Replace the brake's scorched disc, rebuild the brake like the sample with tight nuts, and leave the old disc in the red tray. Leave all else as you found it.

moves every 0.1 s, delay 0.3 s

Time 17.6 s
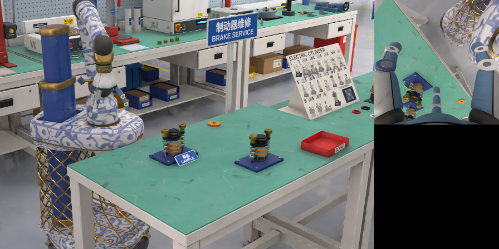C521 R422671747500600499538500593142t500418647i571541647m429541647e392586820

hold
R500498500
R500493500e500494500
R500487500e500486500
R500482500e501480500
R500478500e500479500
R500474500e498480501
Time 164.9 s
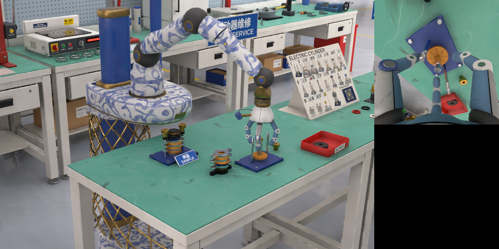C521 R569690714501600500529500596071t500457646i537522646m462522646e507583744

R496476498t500501500i499499500m501499500
R488482494
R478490489i501501500
R465497482
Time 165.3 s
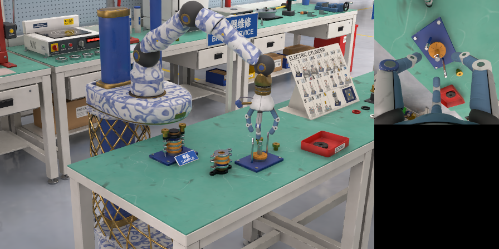C521 R569679714501600499529500596066t500459646i535520647m464520646e504578747

R456503477
R452508475
R452511475
R458516478
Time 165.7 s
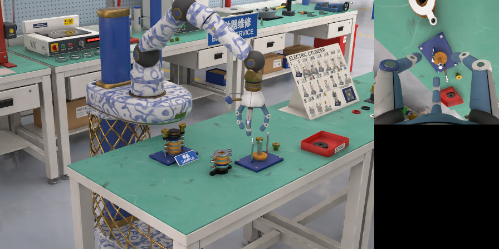C521 R554677706501600500529500596068t500458646i536521646m464521646e495573744

R466520483
R477517488
R486510493500500500500
R493504497
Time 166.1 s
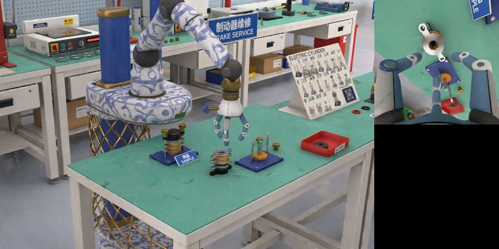C521 R536684697501600500529500596068t500458646i536521646m463521646e485573739

R498501499
hold
hold
R500503500
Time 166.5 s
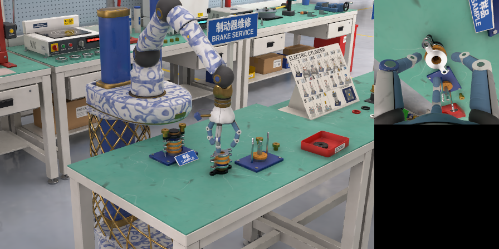C521 R532687695501600500529500596068t500458646i536521646m463521646e484574738

R500507499500499500500
R500512499
R500513500t500502500i498499500m502499500
R500511500t500505500i496498500m504498500
R500507500m504498500
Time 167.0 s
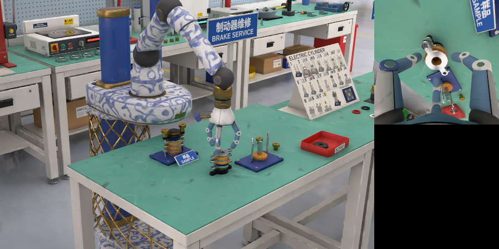C521 R532689694501600500528500596068t500458646i536521646m463521646e484575736

R500503500t500505500i496498500m504498500
Rt500505500i496498500m504498500
Rt500505500i496498500m504498500
Rt500505500i496497500m504498500
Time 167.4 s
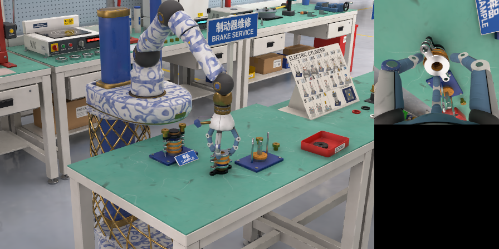C521 R532694694501600500528500596060t500462646i533519647m467519646e485577735

Rt500499500i496497500m499501500
Rt500505499i493496498m507496498
Rt500511496i486492495m515492495
Rt500517494i481490492m522488492
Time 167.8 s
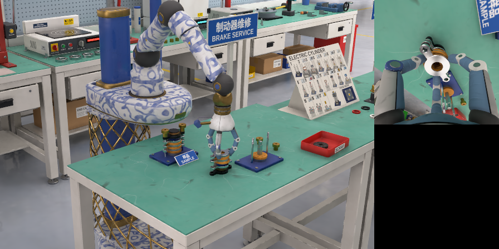C521 R532694694501600500528500596053t500467647i530517647m469518647e485577735

Ri481490492
R500494501
R502487501t500514495m520488492
R508478504i480491492
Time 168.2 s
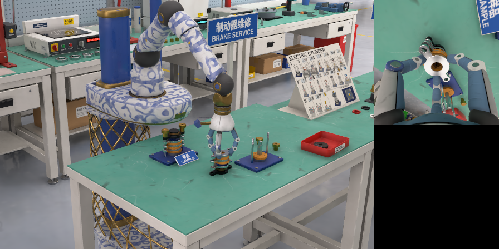C521 R532694694501600500528500596049t500469646i528515646m470517646e485577735

R518472509
R531472517
R542476523
R550485526500501500500
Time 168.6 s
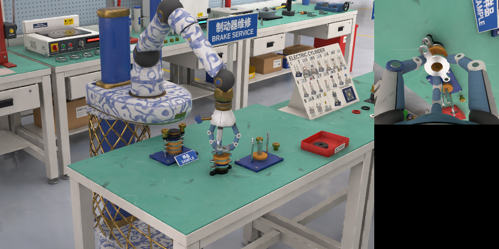C521 R534687696501600500528500596049t500469646i528515646m470517646e486573739

R552494527
R547499525
R539500521i480492493
R526503514
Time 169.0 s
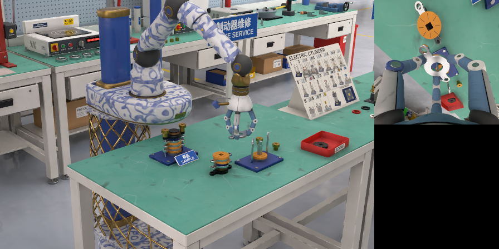C521 R554678706501600500529500596049t500469646i528515646m470517646e496574744

R513507507
R505505503500501499500
R501501501
hold
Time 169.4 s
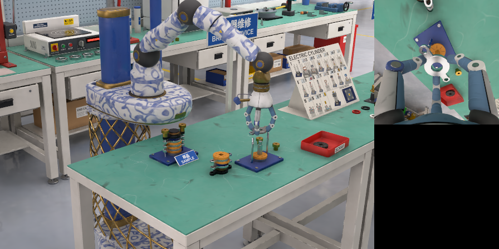C521 R569680714500600500529500596049t500469646i528516646m470516646e504579746

hold
R500502500500501500500
R499506500
R499510500500501500500
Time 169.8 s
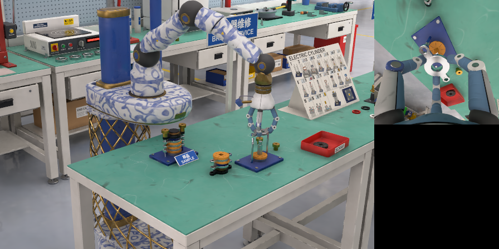C521 R569681715501600500530500595049t500469646i528516646m470516646e504579746

R499512500
R500513500
R500514500
R500513500
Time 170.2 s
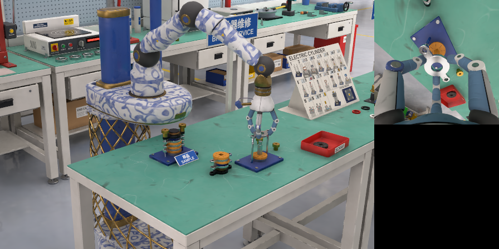C521 R569684715501600500531500595049t500469646i528516646m470516646e505580745

R499513500
R499514500
R500513500
R500513500i480493493m521489492
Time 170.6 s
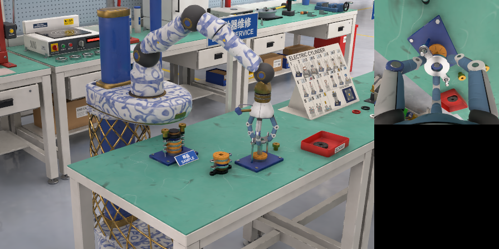C521 R569690715501600500531500595049t500469646i528516646m470516646e507584744

R500513500
R500513500
R499513501
R500510500
